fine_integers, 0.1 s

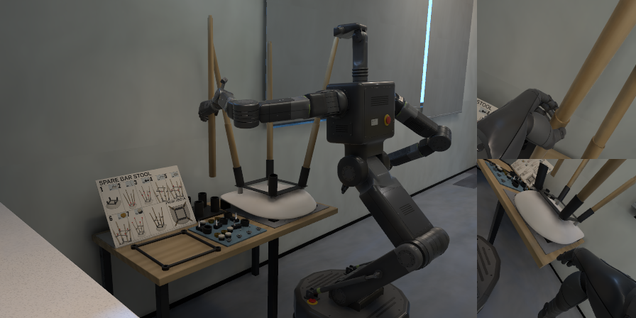R 189 -300 629, 15 8 -99, 85 49 17, 96, tips 15 -12 123, 21 106 124, 4 106 125, -13 107 122, -28 104 102. L 619 314 1069, 49 -69 -53, -83 -56 -3, 28, tips 15 -27 124, 20 -71 125, 3 -70 126, -12 -64 121, -28 -67 109. Base. Camera -926 1567 1266, 72 -66 -21, -68 -73 0
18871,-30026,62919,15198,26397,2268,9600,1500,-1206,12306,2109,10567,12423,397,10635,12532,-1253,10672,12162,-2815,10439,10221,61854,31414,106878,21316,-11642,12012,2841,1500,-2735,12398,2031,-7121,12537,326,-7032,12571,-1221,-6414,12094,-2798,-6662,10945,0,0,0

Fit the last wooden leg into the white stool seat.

18865,-30019,62935,15201,26397,2283,9600,1492,-1200,12307,2112,10562,12425,393,10631,12533,-1256,10666,12164,-2815,10434,10224,59261,28721,108657,19811,-13361,11302,1354,1991,-6712,10472,1997,-4605,11724,480,-5424,12009,-1181,-6071,11991,-2782,-6722,10942,10,9,-1
